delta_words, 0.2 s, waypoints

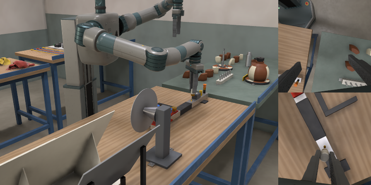R 311 545 1569, 0 100 0, -31 0 95, 24. L 258 279 2002, 0 100 0, 31 0 95, 128. Base. Camera 648, 0 33 94, 100 1 0

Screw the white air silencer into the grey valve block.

R left 2 down 5 near 1 close 23 L right 0 B500500500
